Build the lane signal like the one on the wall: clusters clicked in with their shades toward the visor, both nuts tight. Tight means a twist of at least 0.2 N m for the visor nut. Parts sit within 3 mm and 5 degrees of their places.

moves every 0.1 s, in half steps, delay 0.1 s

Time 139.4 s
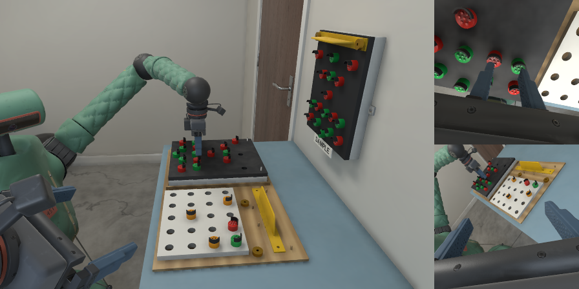C524 R461563327535540585578537450110e344617261 L484612480500600500514500401037e419556588

L534498400498478498500e552480398
L532496400498478498500e550486396
L534496398500478498500e550488392
L538498396500478500500e548494388
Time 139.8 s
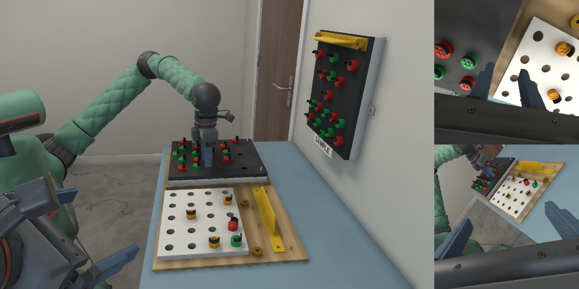C524 R461563327534540585579537451110e344617261 L492612458500600500530500405037e428551568

L538498398498478500500e544496386
L536498400498478498500e538502388
L536496400500478498500e536504384
L534498398500478498500e536510382
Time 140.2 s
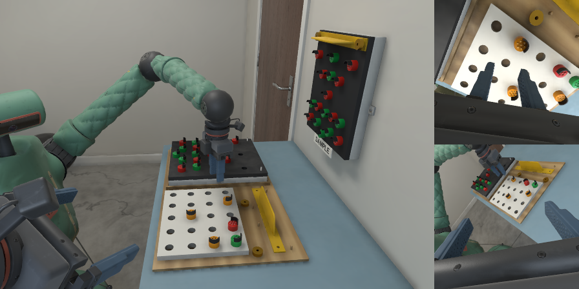C524 R461563327534540585579537451110e344617261 L500612436500600500545500411037e436549546

L534504400498478498500e532516384
L534514406498480498500e530524388
L528536424500480500500e530530406
L518552450500484500500e526530436
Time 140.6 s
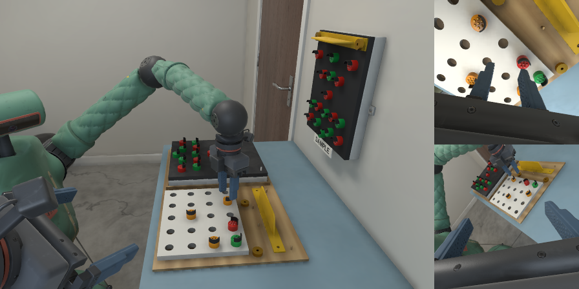C524 R461563327534540585579537451110e345617261 L508614415500600500558500419037e441551523

L508538478498490498500e518524464
L500512496
hold
L498496502500500500500
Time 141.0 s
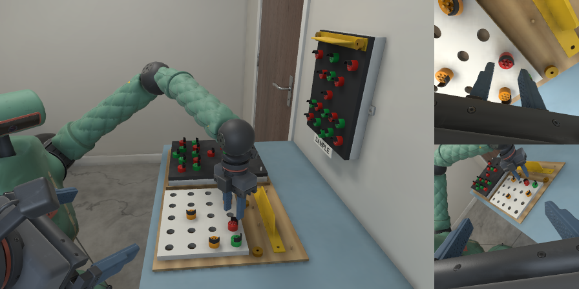C524 R461563327534540585579537451110e345617261 L510621408500600500565500424037e443554516

hold
hold
L498528502
L498556502
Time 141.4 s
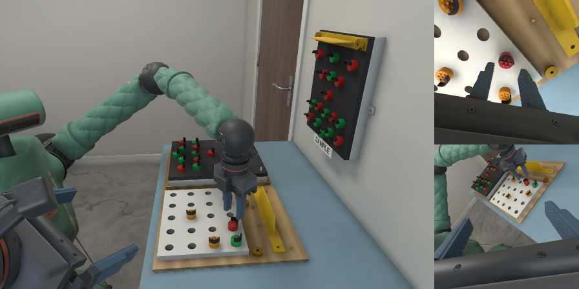C524 R461563327534540585578537451110e345617261 L510621408500600500565500424037e444554516

L500558502
L500536502
L498514502
L496502502
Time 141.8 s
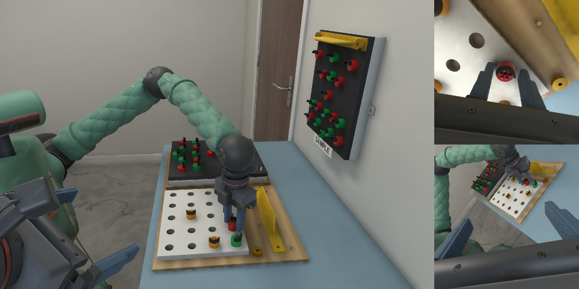C524 R461563327534540585578537451110e345617261 L511632408500600500565500424037e447558516

hold
hold
L500496502500500500477
hold
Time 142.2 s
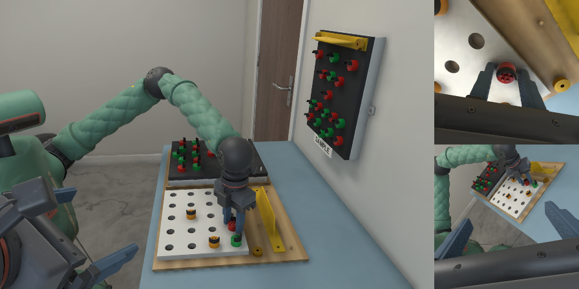C524 R461563327534540585579537451110e345617261 L510633408500600500565500424037e447558516

L498496502
hold
L498490502e502502486
L498456502e494490484
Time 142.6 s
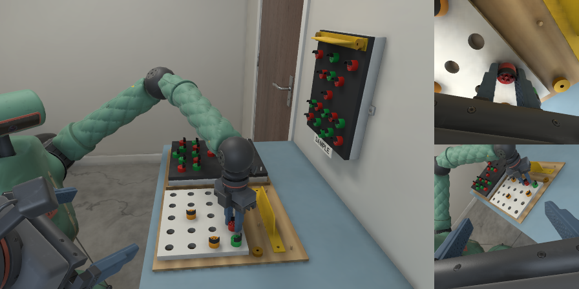C524 R461563327534540585579537451110e345617261 L511633408500600500565500424026e447558516

L498420506500502500500e488482488
L500406524500510500500e488484504
L504414546500518500500e492490522
L512436574500524500500e496498546
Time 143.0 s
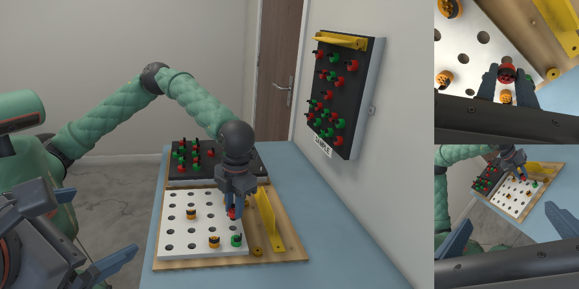C524 R461563327534540585579537451110e344617261 L511620409500600500563500422026e444554517

L516462596500524500500e500508564
L518482608500524500500e500514574
L518492608500524500500e500518574
L516496608500524500500e500520572
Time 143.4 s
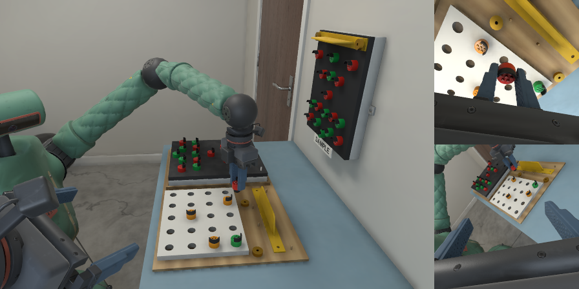C524 R461563328534540585579537451110e345617261 L514611427500600500548499412026e441553532

L518498610500524500500e500522572
L518498610500526500500e498524570
L518496608502526500500e498526568
L516496608502524500500e496526564
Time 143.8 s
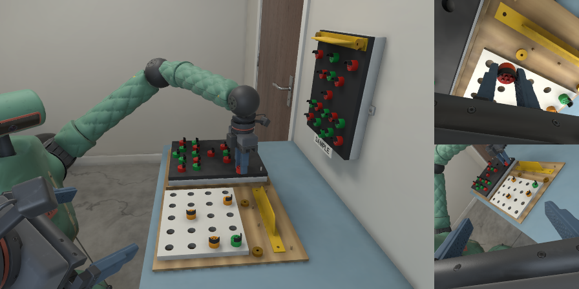C524 R461563327534540585579537451110e344617261 L519611450500600499532499405026e439556550

L516498610500524500500e492526564
L516508600500522500500
L512512582500518500500
L508508550502512500500
